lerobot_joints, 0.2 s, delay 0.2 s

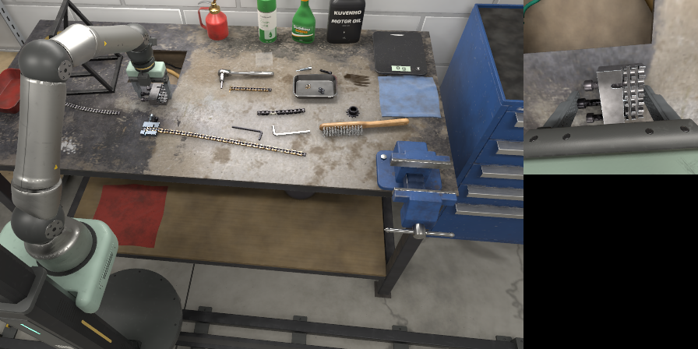R joints 24 31 13 94 -8 56 -9, 566 -135 15, 0 0 -100, 1 -100 0, 89. Torso joints 411. Base. Camera -383 -633 977, 56 10 -82, 11 -99 -4
{"j1.pos": 23.8, "j2.pos": 30.8, "j3.pos": 12.9, "j4.pos": 94.2, "j5.pos": -7.8, "j6.pos": 55.7, "j7.pos": -8.9, "grip.pos": 81, "t1.pos": 410.7, "forward.pos": 0.0, "left.pos": 0.0, "turn_left.pos": 0.0}

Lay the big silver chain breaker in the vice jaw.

{"j1.pos": 25.1, "j2.pos": 28.0, "j3.pos": 13.1, "j4.pos": 92.4, "j5.pos": -6.9, "j6.pos": 60.3, "j7.pos": -10.7, "grip.pos": 64, "t1.pos": 410.9, "forward.pos": 0.0, "left.pos": 0.0, "turn_left.pos": 0.0}
